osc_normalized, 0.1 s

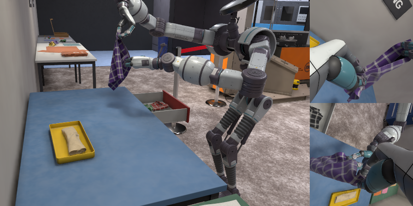R 895 -23 1291, 61 32 -73, -75 53 -40, 0, tips 18 50 153, 31 60 154, 5 62 155. L 857 37 1149, 28 -94 -21, -96 -29 -1, 0, tips 20 -49 154, 31 -63 155, 7 -60 154. Base. Camera 1294 1514 1433, -36 -87 -33, -93 37 4

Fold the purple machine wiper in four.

[-0.001, 0.002, -0.003, 0.011, 0.029, -0.084, 1.00, 0.000, 0.000, 0.000, 0.000, 0.000, 0.000, 0.000, 0.000, 0.000, 0.003, 0.008, 0.006, 0.015, 0.002, -0.004, 1.00, 0.000, 0.000, 0.000, 0.000, 0.000, 0.000, 0.000, 0.000, 0.000, 0.000, 0.000, 0.000]
